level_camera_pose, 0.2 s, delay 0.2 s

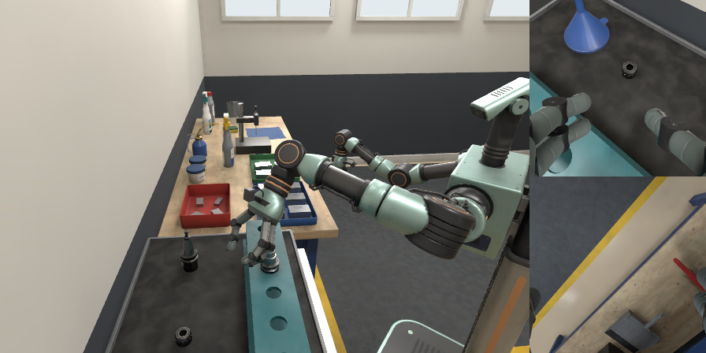R 375 752 1464, 0 100 0, -64 0 -77, 126, tips 0 -75 146, 12 74 147, -12 74 147. L -51 458 558, -49 74 -46, -67 2 75, 45, tips 0 32 145, 12 -30 147, -12 -31 147. Camera 1594, 0 44 90, 100 0 0
R594688616500600500436500423126t500500500i500500500m500500500 L487615390451574454433502575045t500500500i500500500m500500500

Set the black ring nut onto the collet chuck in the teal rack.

L473627379451581469449501586045
